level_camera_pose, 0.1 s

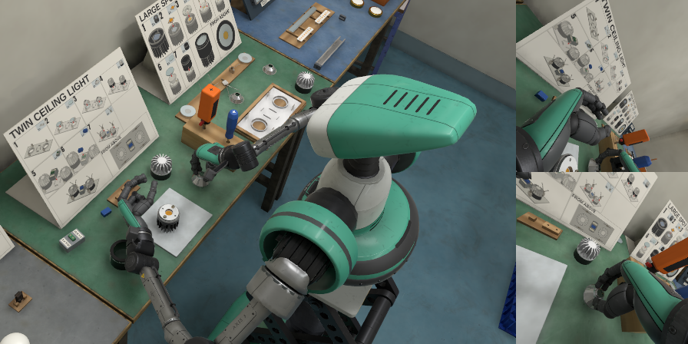R 85 1345 1072, -6 100 5, -70 -8 71, 19, tips 15 29 124, 24 61 126, 6 64 125, -10 41 60, -22 40 55. L -57 1245 943, 42 -19 89, 88 -15 -45, 18, tips 15 -30 124, 24 -63 125, 6 -63 125, -10 -40 66, -21 -39 60. Base. Camera 1384, 14 77 63, 98 -18 0
R521836518494600505430492571019t500500500i500500500m500500500r500500500l500500500 L486811486542481589588485455018t500500500i500500500m500500500r500500500l500500500 B500500500

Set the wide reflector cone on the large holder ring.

R521834518494600505430492571003t500503499i500496499m500498500r500500501l500499500 Li500501500m500501500l501500500
